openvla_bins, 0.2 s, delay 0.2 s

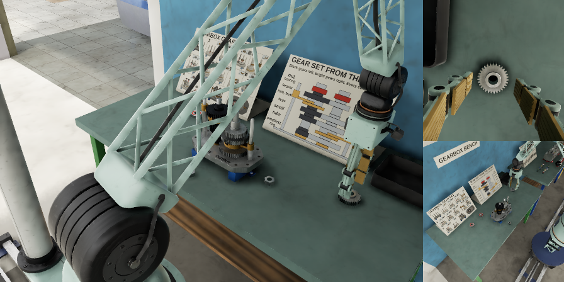R 422 126 1144, -2 83 55, -68 39 -62, 81. Camera 798, 0 -83 -55

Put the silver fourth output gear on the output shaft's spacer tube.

128 128 128 128 128 128 118
